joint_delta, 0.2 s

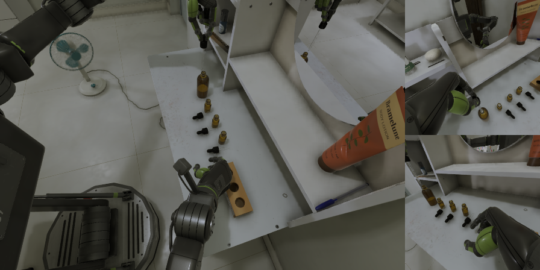R joints 71 32 -83 100 -118 37 -110, 499 55 55, -19 64 -74, 96 29 0, 17, tips 15 24 124, 15 69 125, 6 43 74, -10 40 66, -22 39 60. L joints 84 66 -55 83 92 -76 19, 546 369 246, 2 -35 -94, -100 6 -4, 0, tips 15 -40 123, 16 -55 125, 7 -45 63, -10 -43 56, -22 -42 51. Torso joints 279. Base. Camera 428 -161 594, 13 50 -86, 98 -19 4

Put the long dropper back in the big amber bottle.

Rt500500500i500500500m500500500r500500500l500500500 L491498499496498510494500t501488496i502511496m500500500r500501500l501501501 B500500500
